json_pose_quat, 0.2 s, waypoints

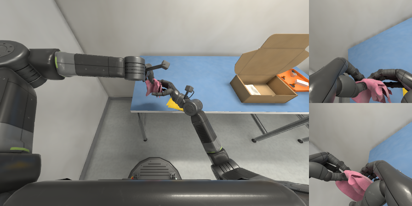R 490 -6 969, 17 97 -15, 98 -17 1, 68, tips 15 6 124, 21 88 125, 4 88 125, -13 89 122, -27 87 110. L 509 14 1005, 16 -22 -96, -99 -5 -15, 0, tips 17 -40 125, 23 -53 127, 8 -51 126, -12 -47 122, -28 -48 109. Base. Head 0 52. Camera 84 0 1381, 59 0 -81, 0 -100 0
{"right": {"position": [0.490, -0.006, 0.969], "rotation": [0.416, -0.579, -0.491, -0.500], "gripper": 0.068, "thumb": [0.015, 0.006, 0.124], "index": [0.021, 0.088, 0.125], "middle": [0.004, 0.088, 0.125], "ring": [-0.013, 0.089, 0.122], "little": [-0.027, 0.087, 0.110]}, "left": {"position": [0.509, 0.014, 1.005], "rotation": [0.023, 0.713, -0.688, 0.134], "gripper": 0.000, "thumb": [0.017, -0.040, 0.125], "index": [0.023, -0.053, 0.127], "middle": [0.008, -0.051, 0.126], "ring": [-0.012, -0.047, 0.122], "little": [-0.028, -0.048, 0.109]}, "base": [0.000, 0.000, 0.000], "head": [-0.001, 0.901]}

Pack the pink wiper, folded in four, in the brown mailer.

{"right": {"position": [0.492, 0.006, 0.969], "rotation": [0.415, -0.579, -0.491, -0.501], "gripper": 0.067, "thumb": [0.015, 0.005, 0.124], "little": [-0.028, 0.090, 0.109]}, "left": {"position": [0.509, 0.014, 1.004], "rotation": [0.025, 0.713, -0.687, 0.137], "thumb": [0.021, -0.084, 0.098], "index": [0.018, -0.025, 0.112], "middle": [0.005, -0.038, 0.118], "little": [-0.028, -0.049, 0.109]}, "head": [-0.001, 0.892]}
